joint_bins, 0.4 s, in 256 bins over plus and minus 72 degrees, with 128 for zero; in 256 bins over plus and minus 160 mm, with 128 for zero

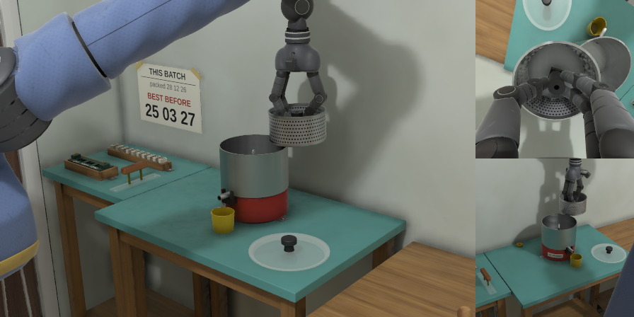R joints 126 40 -128 93 -76 25 36, 821 -365 269, -1 -1 -100, -19 98 -1, 17, tips 0 -20 176, 15 20 177, -15 19 178. Torso joints 653. Camera -559 -1104 684, 79 53 -32, 55 -84 -3

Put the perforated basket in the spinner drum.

125 122 136 137 129 126 153 4 128 128 128 128 128 128 128 128 128 130
